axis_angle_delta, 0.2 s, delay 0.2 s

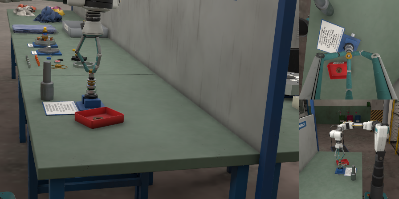R 460 -8 162, 0 0 -100, 97 -25 0, 19, tips 0 -17 198, 13 7 198, -14 7 198. Base. Camera -57 -1966 610, 36 89 -27, 93 -36 5

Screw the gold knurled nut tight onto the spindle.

position: 0.0 0.0 0.0; rotation: 0.00 0.00 -1.00 58.7; gripper: 0.4; thumb: 0.0 0.7 -0.2; index: -1.0 -0.5 -0.3; middle: 1.1 -0.4 -0.3
base: 0.0 0.0 0.0
